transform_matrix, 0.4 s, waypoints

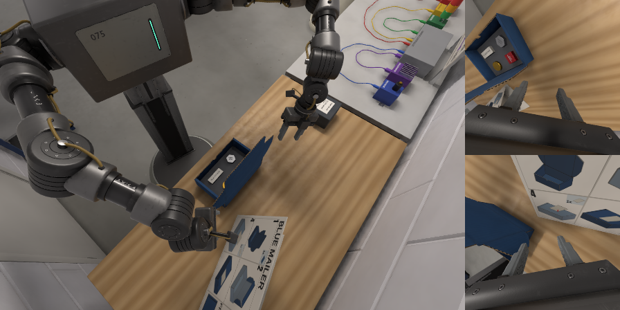R 638 -35 184, -11 32 -94, 84 -48 -26, 58. L 508 353 183, 10 -32 -94, 37 89 -27, 58. Base. Camera 776 -47 927, -38 22 -90, 53 85 -2
right matrix: 0.535 0.838 -0.109 0.638 0.817 -0.479 0.322 -0.035 0.218 -0.261 -0.940 0.184; gripper: 0.058
left matrix: -0.923 0.370 0.104 0.508 0.320 0.890 -0.325 0.353 -0.213 -0.267 -0.940 0.183; gripper: 0.058
base: 0.000 0.000 0.000

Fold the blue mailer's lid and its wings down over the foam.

right matrix: 0.535 0.838 -0.109 0.624 0.817 -0.479 0.322 -0.038 0.218 -0.262 -0.940 0.183; gripper: 0.059
left matrix: -0.921 0.374 0.106 0.494 0.323 0.889 -0.324 0.346 -0.215 -0.264 -0.940 0.184
